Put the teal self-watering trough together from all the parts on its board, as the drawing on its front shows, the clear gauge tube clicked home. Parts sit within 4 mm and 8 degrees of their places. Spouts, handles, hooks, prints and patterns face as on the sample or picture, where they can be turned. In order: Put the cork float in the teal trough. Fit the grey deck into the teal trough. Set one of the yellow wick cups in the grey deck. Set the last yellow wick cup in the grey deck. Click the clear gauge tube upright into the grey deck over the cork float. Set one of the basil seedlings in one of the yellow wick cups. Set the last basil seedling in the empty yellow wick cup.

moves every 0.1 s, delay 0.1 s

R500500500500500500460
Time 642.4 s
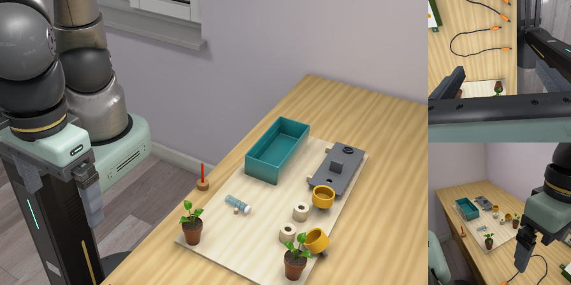C537 R450601348500600500416500553110e437507430

R502502504500500500460
R505504510500500500460
R509508519500502500462
R514513529499505501500
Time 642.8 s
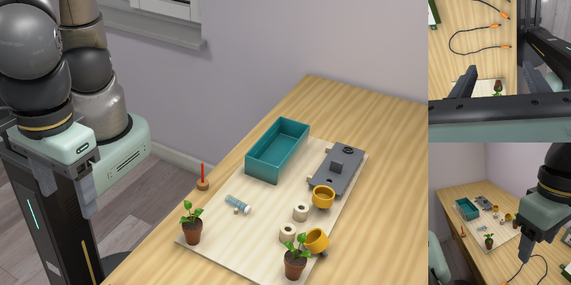C537 R452602351500600500416500554070e437507432

R517515536498508501500
R519516538498511501500
R519516539499514502500
R519516539499514502500
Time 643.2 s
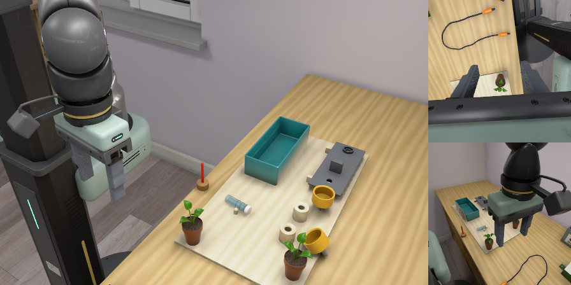C537 R459609367498600497424500565049e436505441

R518517539498514502500
R518517538498514502500
R518516538499514502500
R518516539499515502500
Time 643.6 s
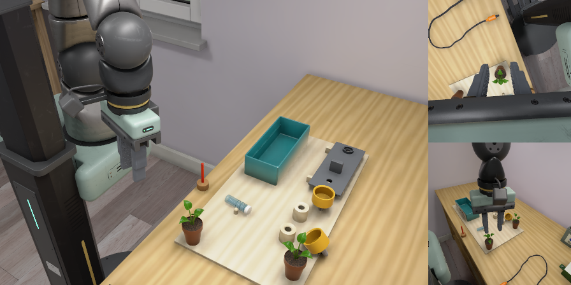C537 R468617384494600495440500580032e434504449

R518516539499514502500
R518517539499514502500
R518517539499515502500
R518517538499515503500
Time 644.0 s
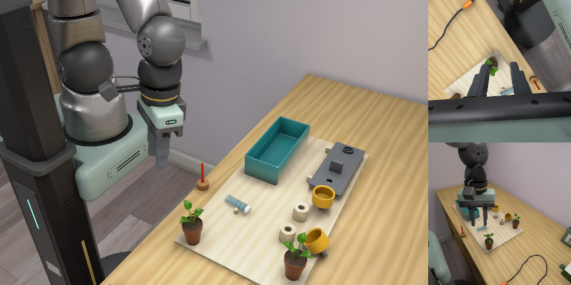C537 R475623399490599495456500590032e435504452

R518516538499514503500
R519516539500514502500
R518517540500514502500
R518519539500515503500
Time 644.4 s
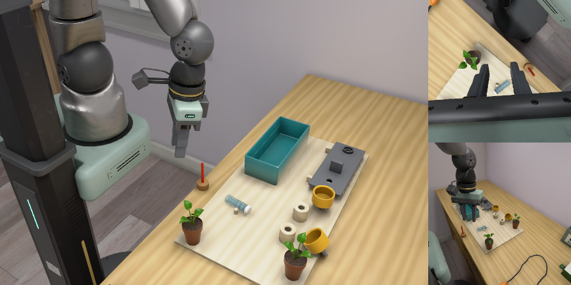C537 R484631419484599496480500598032e440505449

R518521538500514502500e528506479
R518524538500513502500e532508478
R516527534501510501500
R515531529501505501500
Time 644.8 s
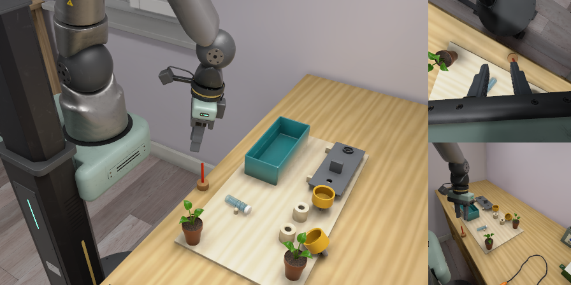C537 R491642436479598499499501600032e452507440

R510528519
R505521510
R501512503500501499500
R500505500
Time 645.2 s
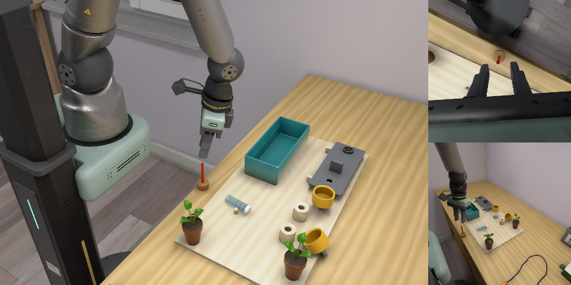C537 R495652443479598500502500600032e468513435

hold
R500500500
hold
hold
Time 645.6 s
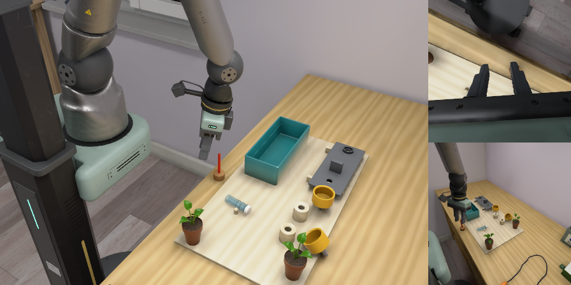C537 R495653443479598500503500600032e469514435

R501506500
R501514500
R501521501
R501524501
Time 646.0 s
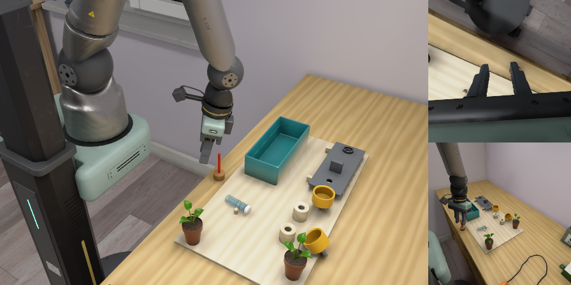C537 R495657443479598500503500600032e473516434

R501521500
R501514500
R500506500
hold
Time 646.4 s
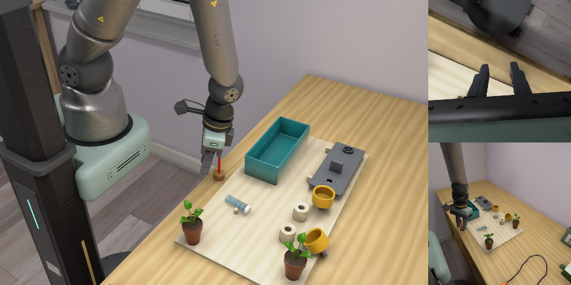C537 R496665443479598500503500600032e482521433

hold
R500500500500500500474
hold
hold
hold
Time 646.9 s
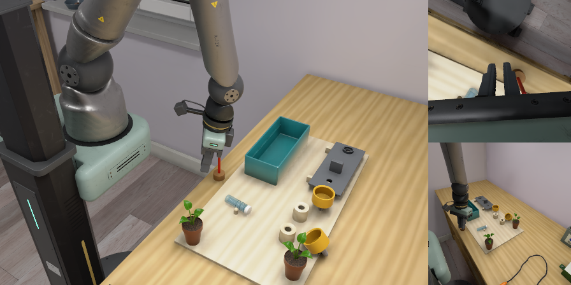C537 R496665443479598500503500600002e483521433

hold
hold
R500494500500500500530
R500487501
R502480503500502498500
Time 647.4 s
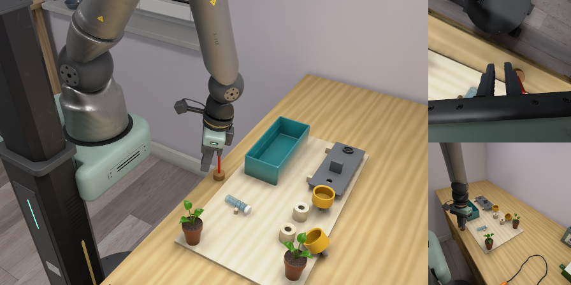C537 R496664443479598500503500600014e482521433

R506476505500505496500
R511482509500509493500e478487506
R514492512499512491500
R515502513498513490500
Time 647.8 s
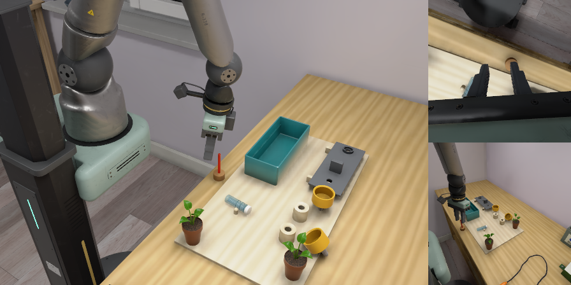C537 R499655446487599502513500599032e472515435

R514510513498512490500
R511517509499508493500
R507521505499504497500
R503519502
